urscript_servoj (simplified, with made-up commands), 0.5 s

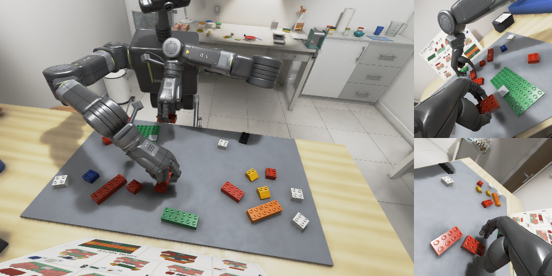R joints 108 9 -87 58 111 -64 -33, 622 63 58, 0 0 -100, 21 98 0, 44, tips 15 17 124, 23 76 125, 7 76 125, -10 40 66, -22 39 60. L joints 118 29 -79 135 76 -99 98, 387 45 99, 0 0 -100, -99 11 0, 27, tips 15 -27 124, 24 -68 125, 6 -69 125, -10 -43 56, -22 -42 51. Torso joints 145. Base. Camera 965 172 525, -74 3 -68, -1 100 5
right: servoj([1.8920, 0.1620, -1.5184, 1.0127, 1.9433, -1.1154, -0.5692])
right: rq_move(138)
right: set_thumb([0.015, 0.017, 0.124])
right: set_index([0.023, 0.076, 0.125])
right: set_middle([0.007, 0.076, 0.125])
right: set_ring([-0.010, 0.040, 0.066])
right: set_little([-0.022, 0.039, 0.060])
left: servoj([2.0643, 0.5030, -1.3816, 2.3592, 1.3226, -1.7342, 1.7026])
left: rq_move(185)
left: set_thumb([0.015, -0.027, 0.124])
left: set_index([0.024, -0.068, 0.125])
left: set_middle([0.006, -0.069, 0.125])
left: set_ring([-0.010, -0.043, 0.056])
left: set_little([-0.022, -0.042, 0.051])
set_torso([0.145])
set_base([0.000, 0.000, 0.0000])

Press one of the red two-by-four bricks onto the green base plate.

right: servoj([1.8938, 0.1616, -1.5181, 1.0130, 1.9435, -1.1157, -0.5684])
right: rq_move(137)
right: set_thumb([0.015, 0.016, 0.125])
right: set_ring([-0.010, 0.040, 0.067])
left: servoj([2.1498, 0.1460, -1.5714, 2.2315, 1.3147, -1.7166, 2.0810])
left: rq_move(224)
left: set_thumb([0.016, -0.043, 0.120])
left: set_index([0.023, -0.060, 0.123])
left: set_middle([0.006, -0.061, 0.122])
left: set_little([-0.021, -0.041, 0.051])
set_base([0.000, 0.000, 0.0002])
